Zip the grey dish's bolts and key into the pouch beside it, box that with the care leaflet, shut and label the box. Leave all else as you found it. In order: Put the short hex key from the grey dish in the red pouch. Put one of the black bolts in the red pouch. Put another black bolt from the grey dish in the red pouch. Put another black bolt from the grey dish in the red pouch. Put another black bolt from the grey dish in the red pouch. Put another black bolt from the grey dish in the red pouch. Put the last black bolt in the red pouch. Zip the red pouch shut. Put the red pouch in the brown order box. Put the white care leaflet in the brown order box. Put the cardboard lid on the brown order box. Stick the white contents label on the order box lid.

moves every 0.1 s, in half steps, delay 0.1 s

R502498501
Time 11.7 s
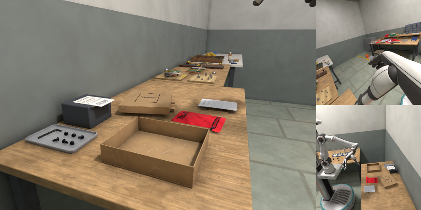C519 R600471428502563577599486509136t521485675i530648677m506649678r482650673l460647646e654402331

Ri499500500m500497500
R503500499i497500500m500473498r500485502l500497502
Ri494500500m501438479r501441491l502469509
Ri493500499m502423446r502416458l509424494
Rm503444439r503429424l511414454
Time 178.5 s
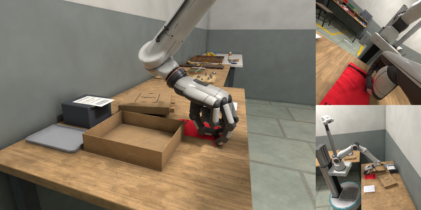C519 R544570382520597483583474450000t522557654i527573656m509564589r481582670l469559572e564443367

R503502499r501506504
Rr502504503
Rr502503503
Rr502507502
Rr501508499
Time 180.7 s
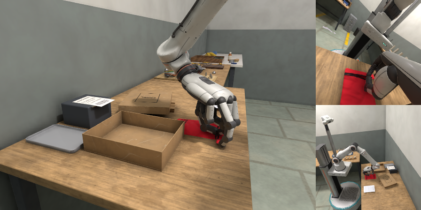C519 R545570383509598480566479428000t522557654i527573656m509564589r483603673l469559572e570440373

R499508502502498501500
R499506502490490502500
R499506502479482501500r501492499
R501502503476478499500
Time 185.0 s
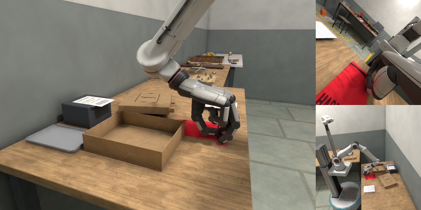C519 R547570383523597487595475480000t522557654i527573656m509564589r483570667l469559572e563440361

Rr499503503
hold
Rr500503503
Rr499514506
Rr499516506
hold
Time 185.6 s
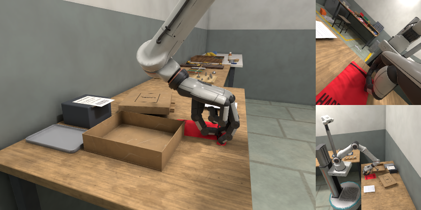C519 R546570383523597487595475479000t522557654i527573656m509564589r483573668l469559572e563440361

Rr498516506
Rr497515505
Rr496513505
Rr495508504
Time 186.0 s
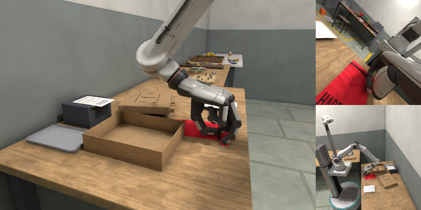C519 R546570383523596487595475479000t522558654i527573656m509564589r482584671l469559572e562441361

Rr497501503
Rr499497502
Rr502493501
Rr503492500
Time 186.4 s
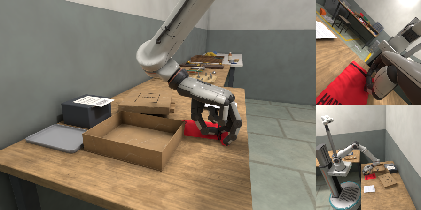C519 R547569383523596486595474480000t522558654i527573656m509564589r479582672l469559572e563441362

Rr504492500
Rr504492498
R500510500504504500500r503493497
R498508504504514500500r502496496
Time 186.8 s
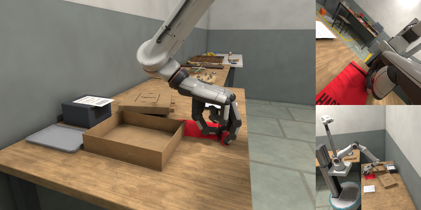C519 R547569383523596486594474480000t522557654i527573656m509564589r483580673l469559572e563441362

R498504508504524500500r499499497
R501502507505528498500r497503499
R502502505504528497500r496506501
R503502504501530498500r497504502
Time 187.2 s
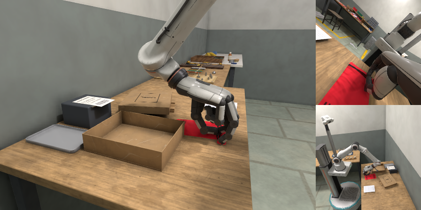C519 R547570384523596484589473464000t522557654i527573656m509564589r482579670l469559572e563443366

R503502504500528500500r499502503
R504502502500518500500r501498502
Rr503495501
Rr503494501
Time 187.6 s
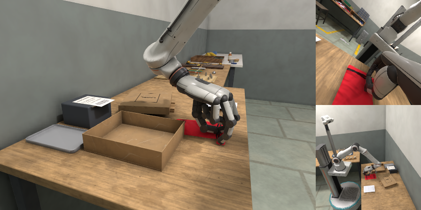C519 R547569384520596480582472450000t522557654i527573656m509564589r481582672l469559572e565444369

Rr503493500
Rr502493499
R501508503r500494497
Rr498498497
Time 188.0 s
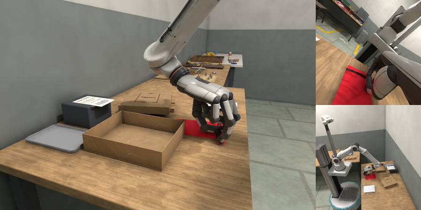C519 R547569384520596479582472451000t522557654i527573656m509564589r483579673l469559572e565444369

Rr497502498
Rr496505499
Rr496507501
Rr498508503
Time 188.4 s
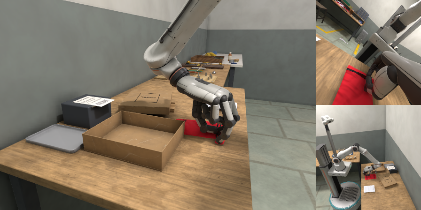C519 R546570384520596480582472450000t522557654i527573656m509564589r480580670l469559572e565444369

Rr501505504
Rr503500502
Rr504495501
Rr504497501
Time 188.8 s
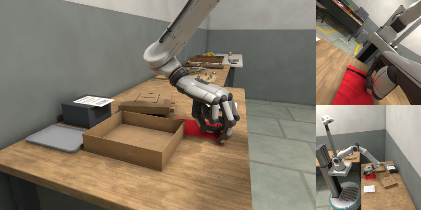C519 R546569384520596480582472450000t522557654i527573656m509564589r481583672l469559572e565444369

Rr501508501
Rr499508499
Rr496507499
Rr496505500
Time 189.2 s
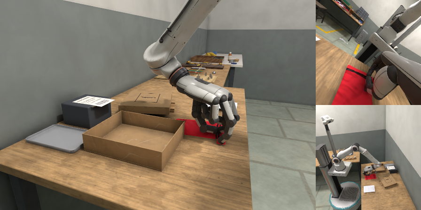C519 R546570384520596480582472450000t522557654i527573656m509564589r482587671l469559572e565444370

Rr499502501
Rr501501501
Rr501499501
hold
hold
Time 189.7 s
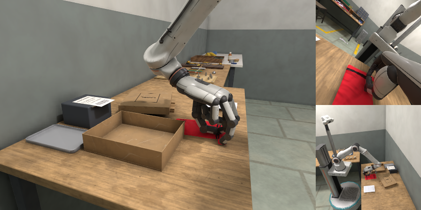C519 R546570384520596480582472450000t522557654i527573656m509564589r481589672l469559572e565444369

R502502501502502501500r501500501
R503502504504516502500
R503504508505526503500r502499501
R502506505504520502500
R501506503r501494499
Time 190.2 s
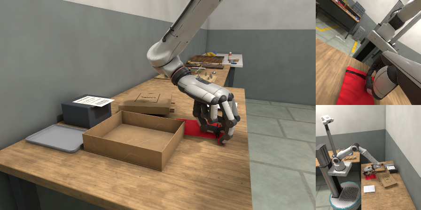C519 R547570385517596479576474440000t522557654i527573656m509564589r482592673l469559572e567443372

Rr500491498
Rr499488497
Rr499487497
hold
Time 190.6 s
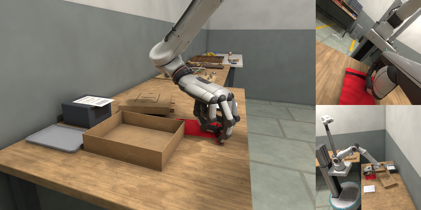C519 R547570385517596479575473439000t522557654i527573656m509564589r481586672l469559572e567443372

Rr500495499
Rr501502501
Rr502508502
Rr502513503
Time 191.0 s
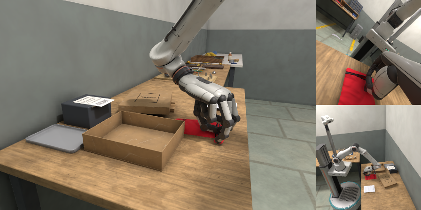C519 R546570385516596479575474439000t522557654i527573656m509564589r481583671l469559572e567443372

Rr503515503
Rr502516504
Rr499509503
Rr496500503
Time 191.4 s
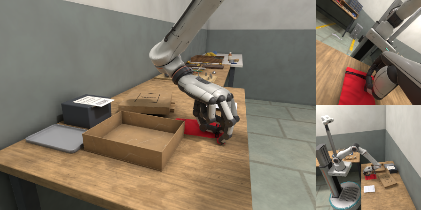C519 R546570385517596479575474439000t522558654i527573656m509564589r484597673l469559572e567443372

Rr496493501
hold
hold
R499506497504500502500
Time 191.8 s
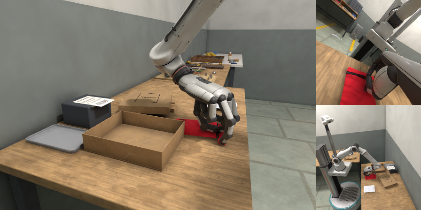C519 R547570385517596479575473439000t522558654i527573656m509564589r480594675l469559572e567443372

R499504497506500512500
R501502498509498522500
R504502497511498528500
R503502499510498529500
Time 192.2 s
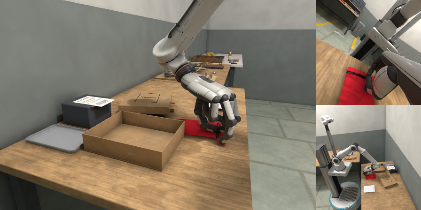C519 R546569385507598481578483440000t522558654i527573656m509564589r480594674l469559572e572435370

R500504500508500520500
hold
hold
hold
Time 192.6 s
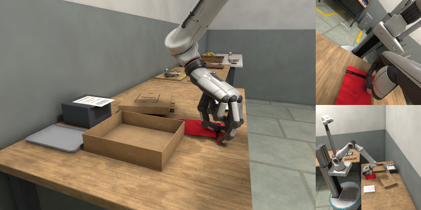C519 R546569385496599484580494441000t522558654i527573656m509564589r480593675l469559572e575431368

R498500499
R498492499
R500486500
R503484499502500501500
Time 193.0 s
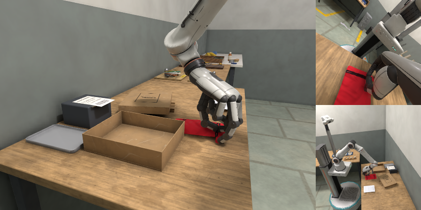C519 R546568385496599485580495440000t522558654i527573656m509564589r480591675l469559572e576430368

R503490499
hold
R502498501
hold
hold
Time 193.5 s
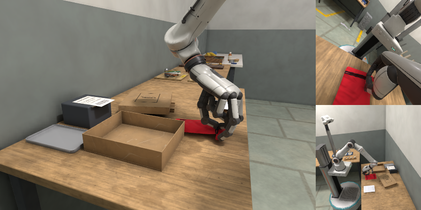C519 R546566386495599486580495440000t522558654i527573656m509564589r480591675l469559572e576429367

hold
Rr502484494
hold
Rr503485494
Rr503486492
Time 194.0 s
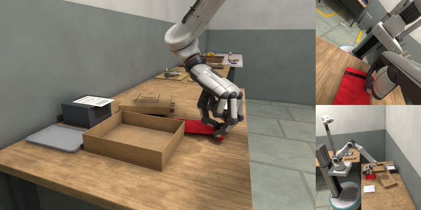C519 R546566386495599486580495440000t522558654i527573656m509564589r482575669l469559572e577429367

Rr502486492
Rr502486491
Rr501491493
Rr501494494
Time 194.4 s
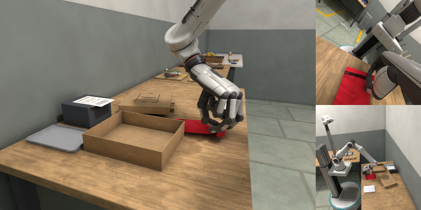C519 R546566386495599486580495440000t522558654i527573656m509564589r485558658l469559572e577429367

Rr500497495
Rr501497495
Rr500498495
Rr500498495
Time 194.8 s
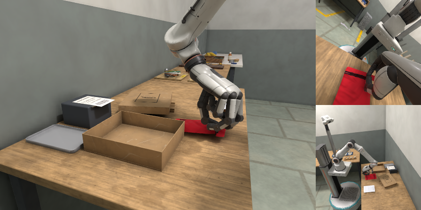C519 R546566386495599486580495440000t522558654i527573656m509564589r486554651l469559572e577429367

R503500499500498500500
R503504499502490501500
R503508499502484501500
R502510501502480501500
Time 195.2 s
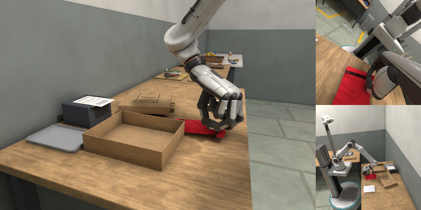C519 R546567386496599486584496445000t522558654i527573656m509564589r485553648l469559572e576429366

R502508501504480502500
R503504499502488501500
hold
hold
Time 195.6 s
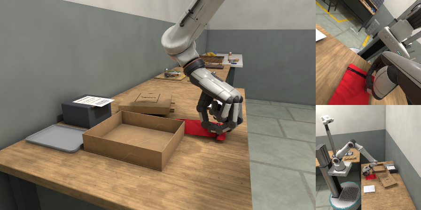C519 R546569386497599487589497454000t522558654i527573656m509564589r485553648l469559572e574430365

hold
Rr499510509
Rr499512510
Rr499512509
Rr500513508
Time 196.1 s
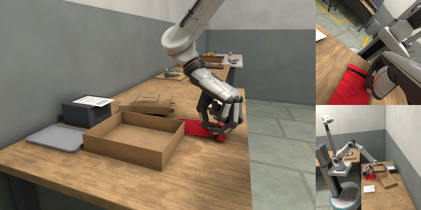C519 R546569386497599487589497454000t522558654i527573656m509564589r485563657l469559572e574430365

Rr500514508
Rr500514507
Rr500515506
Rr500515506
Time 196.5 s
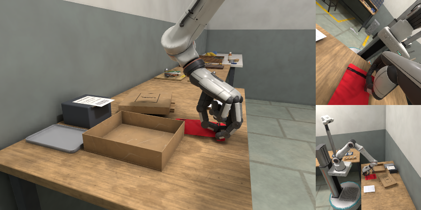C519 R546569386497599487589497454000t522558654i527573656m509564589r484579666l469559572e574430365

Rr500516505
Rr499516504
Rr499516503
Rr499516503
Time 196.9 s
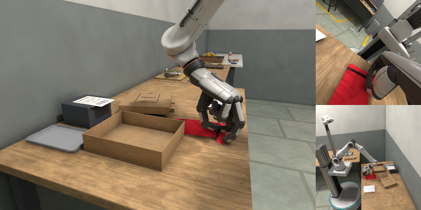C519 R546569386497599487589497454000t522558654i527573656m509564589r484600673l469559572e574430365

R500498500r499517502
R488502512502512501500r500517501
R470508530502528501500r500517500
R475510534500536500500r500517499
